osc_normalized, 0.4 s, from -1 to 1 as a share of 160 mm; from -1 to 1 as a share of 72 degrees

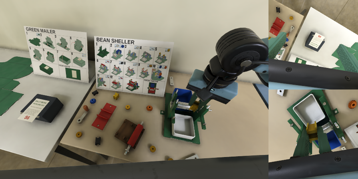R 375 -232 1006, 0 0 -100, 57 82 0, 18. L 290 391 1231, 0 0 -100, 0 100 0, 110. Base. Head -3 50. Camera 173 -4 1344, 64 -3 -77, -5 -100 0

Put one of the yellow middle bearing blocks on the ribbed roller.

[0.191, -0.428, 0.044, 0.001, 0.004, 0.200, 0.99, 0.000, 0.000, 0.000, 0.000, 0.000, 0.000, -1.00, 0.000, 0.000, 0.000, 0.000, 0.000]
